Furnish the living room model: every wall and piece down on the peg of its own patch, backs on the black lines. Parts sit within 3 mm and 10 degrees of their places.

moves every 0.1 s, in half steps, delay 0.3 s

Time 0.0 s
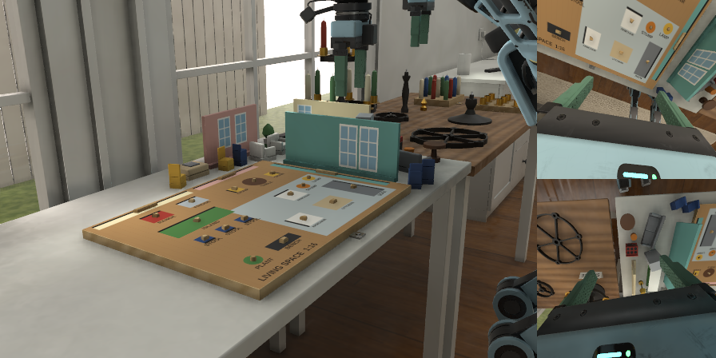C517 R597527604500600500456500410110e650493657 L540542510501600500544500590110e570481439

hold
R500502500 L500502500
Re500496502 Le498494500
Re502490502 Le498488500
Re502486504 Le496482502
Re502484504 L500504500e494478503
R498502500e504478504 Le494474503
Re504478504 Le494472505
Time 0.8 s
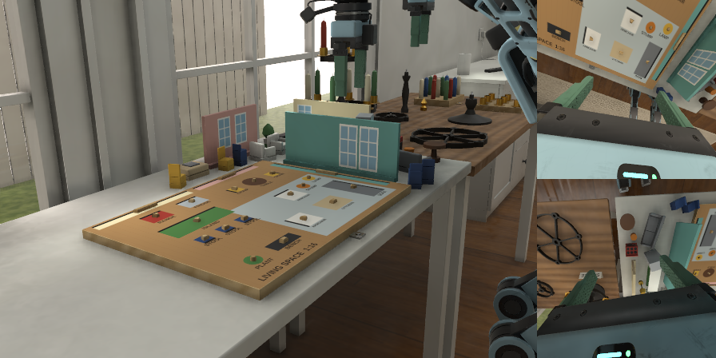C517 R597527604500600500456500410110e650491657 L540542510500600500544500590110e570479439

Re504476504 Le494470505
Re504476504 Le494470505
R500500500e504476502 L500500500e494470505
Re504478502 Le497472506
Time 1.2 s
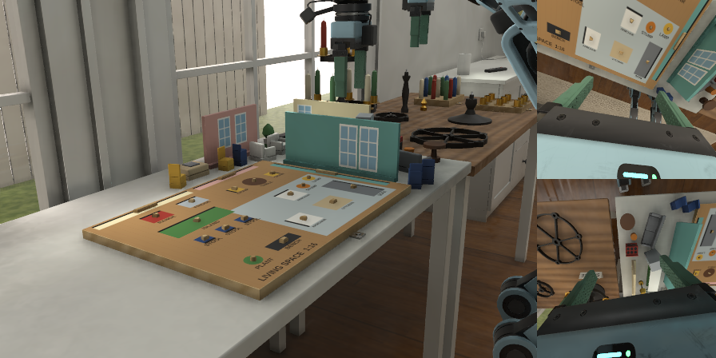C517 R597527604500600500456500410110e650487658 L540542510501600500544500590110e569474439

R500498500e504480502 Le496476504
Re502488502 L500500500
R500498500 L500496500
hold
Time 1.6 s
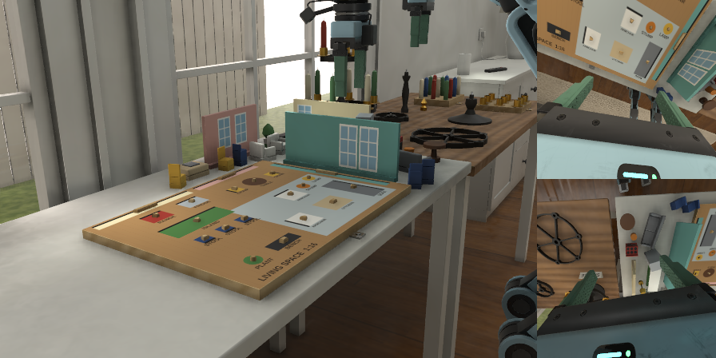C517 R597527604500600500457500410110e651482658 L540542510500600500544500590110e568467441

L500498500
hold
hold
R500502500 L500498498
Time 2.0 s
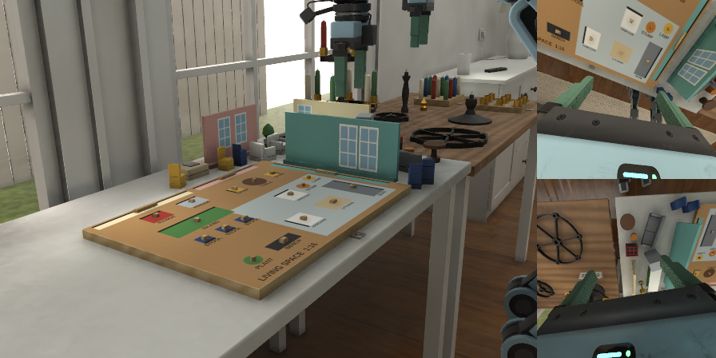C517 R597527604500600500457500410110e651480658 L540542510501600500544500590110e567465441

R502514498500502500500 L501494486
R505530493 L503490472
R511550489500504500500e499514506 L505486451
R515570489500508500462e499520508 L507484431
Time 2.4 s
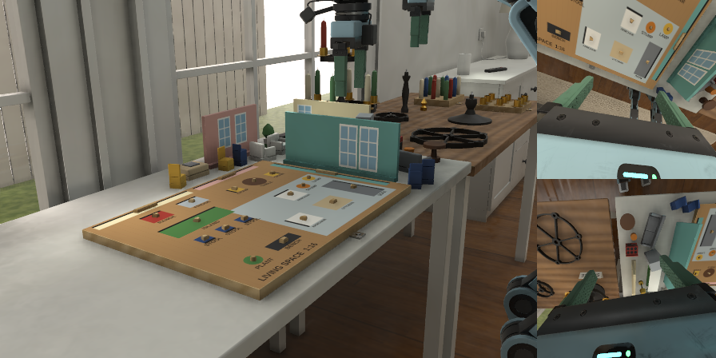C517 R597527604500600500456500410110e651480658 L540542509501600500544500590110e567465441

R515582487500508500500e495526509 L508484419
R517590484500508500500 L510488415498500500500
R517590484500508500500 L509492425
R515590485500508500500 L506498439
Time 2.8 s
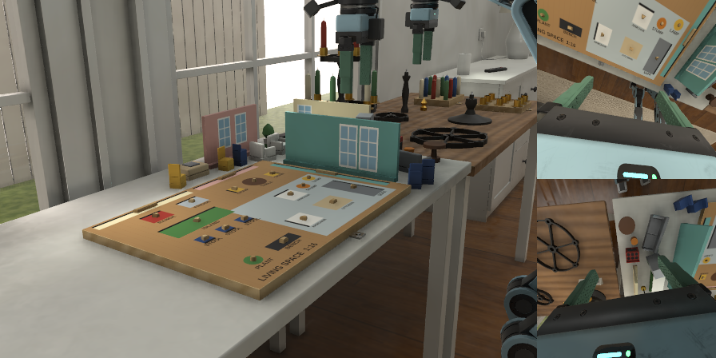C517 R600540602500600500453500412097e651484659 L541539498500600500544500590110e572468431

R515590485500508500500 L504500459
R515590487500508502500e482536500 L502502476
R515590487500508502500 L501500490
R515586487500508500500
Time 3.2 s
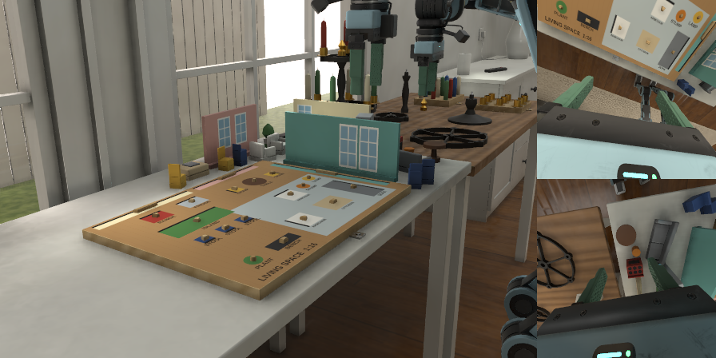C517 R603559599500600500448500415072e648492661 L543537483500600500544500590110e579477416

R513574489500506500500
R511560491500504500500
R507542493500504500500
R504524496
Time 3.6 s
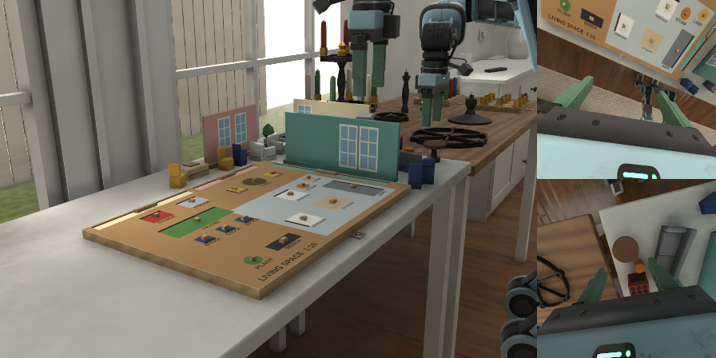C517 R606578596500600500443500418072e643501660 L543537481500600499544501590110e580480413

R502510498
hold
hold
hold
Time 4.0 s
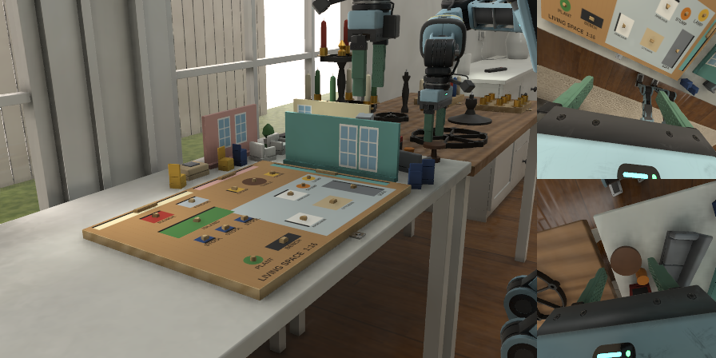C517 R608586594500600500441500419072e641508660 L543537481500600499544501590110e580480414

R500508502498500502500
R502518502
R502528500
R500534498e491514495
R500534500
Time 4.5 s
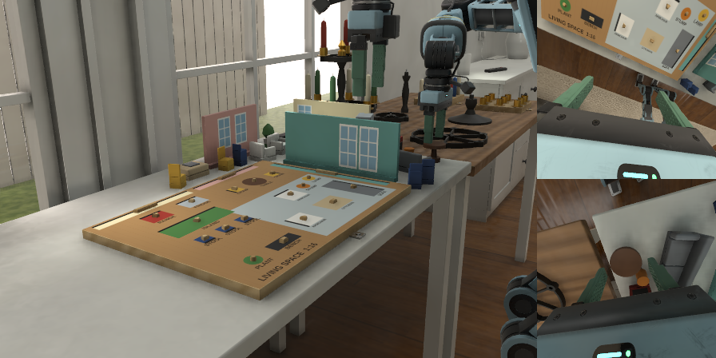C517 R608588595499600500441499419072e641508660 L543537481500600499544501590110e580480414

R500528500
R500520500
R500512500
hold
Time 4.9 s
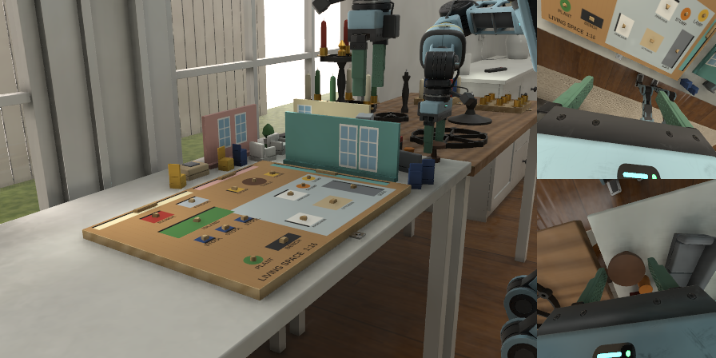C517 R608594595499600499441499419072e641512659 L543537481500600499544501590110e580479414

hold
R500500500500500500479
hold
hold
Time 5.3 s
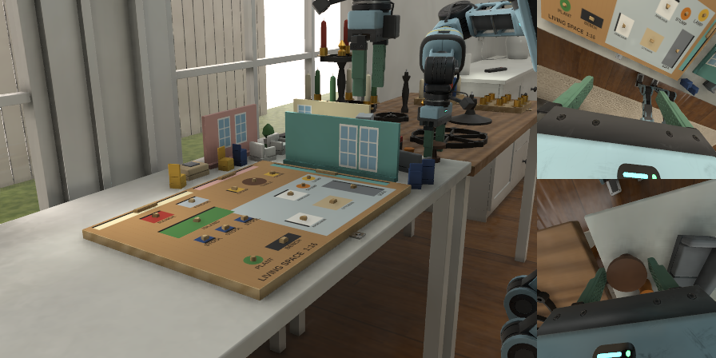C517 R608597594499600499441499419072e640514659 L543537481500600499544501590110e580479414

hold
hold
R500500500500500500491
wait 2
R500480500
R500458500
R500428500
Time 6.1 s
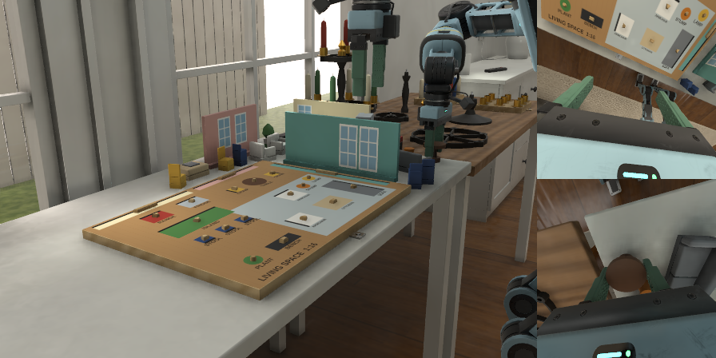C517 R608597594499600499441499419056e640514659 L543537481500600499544501590110e580479414

R500406500e515442505
R500394500e516432502
R502392500e518438500
R502400500e520444500 Le500500500
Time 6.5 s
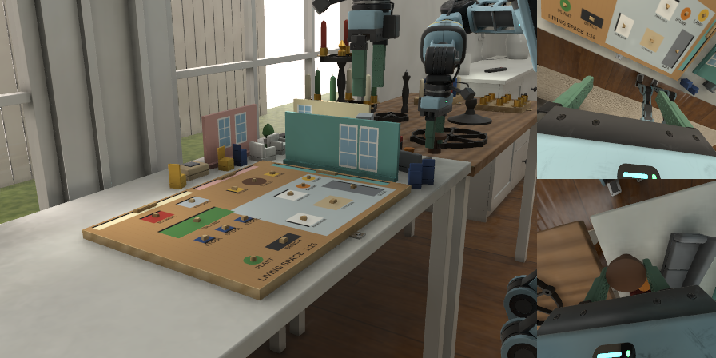C517 R608588594499600499441499419056e642509660 L543537481500600499544501590110e580479414

R502410500e520450500
R500436500e512466497
R500460500
R500482500
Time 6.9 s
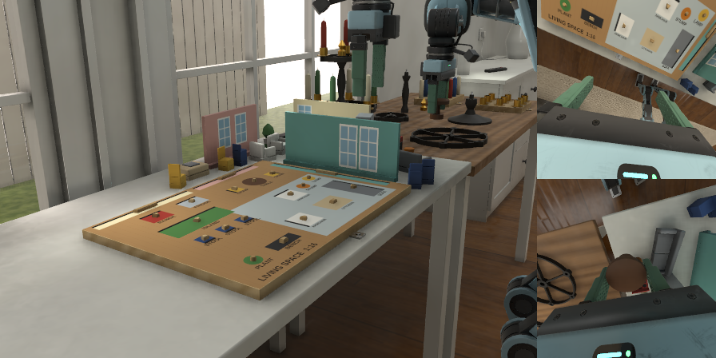C517 R608565594499600499441499419056e646495661 L543537481500600499544501590110e580479414

hold
hold
hold
B501504505
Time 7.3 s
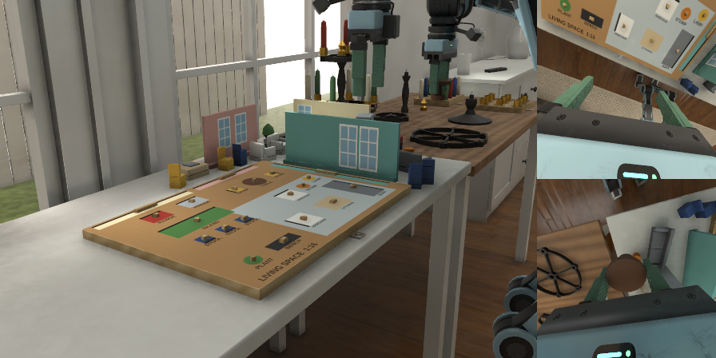C517 R608555594499600499441499419056e648490660 L543537481500600499544501590110e580479414

B503511513
B506519521
B508525528
B509530534
B509533537
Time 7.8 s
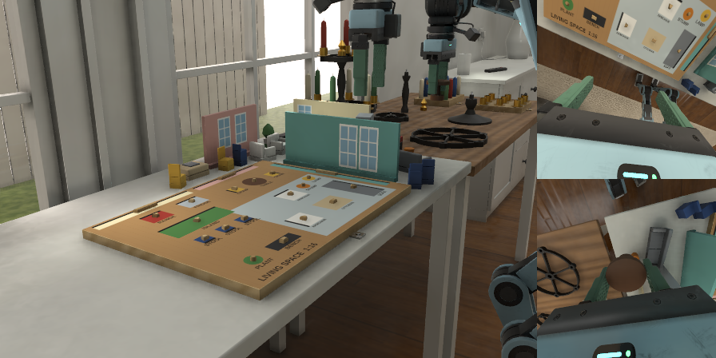C517 R606556593499600499442498418056e644490658 L543537478500600499542501591110e581479411

B509533537
B509531535
B508527531
B506521525
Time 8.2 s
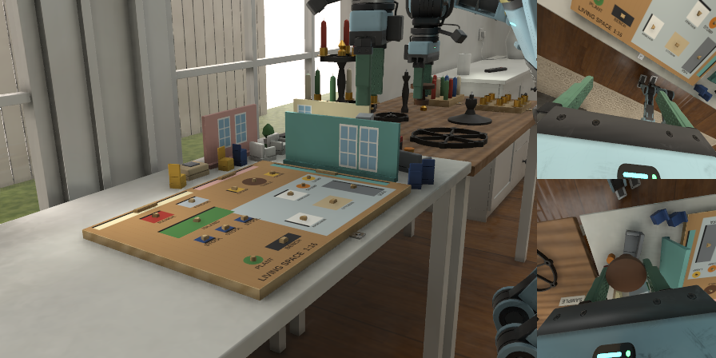C517 R591556576499600499450499413056e623490646 L539537456500600499533501594110e584479393

B504514517
B503507508
B507503507
B518506515
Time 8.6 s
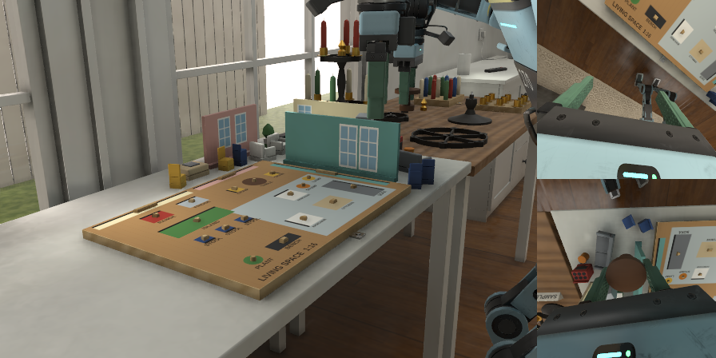C517 R578556558500600499459499409056e604490631 L538538434500600499524500597110e588479376

B532512528
B544518538
B551521544
B552522546
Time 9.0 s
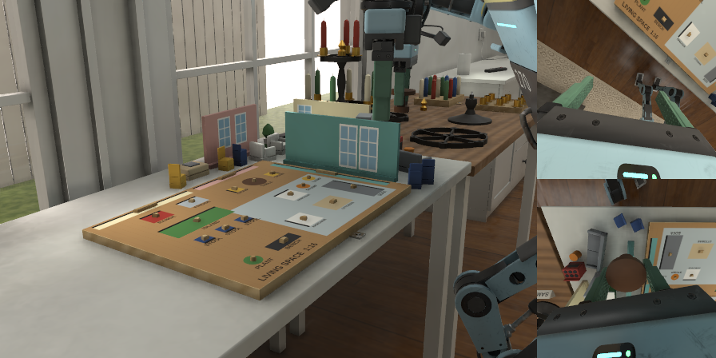C517 R574555555499600499462498408056e595490628 L537537429500600499521501598110e588479372

B548520543
B539516535
B526511523
R504498502 B511505510
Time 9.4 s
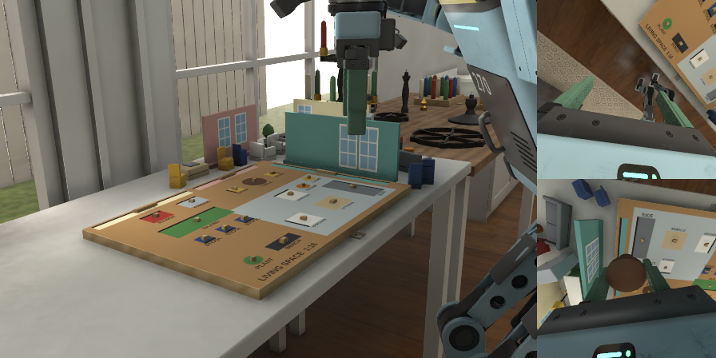C517 R544556540500600499474499404056e558490616 L524538410501600499509501600110e583479361

hold
hold
hold
hold
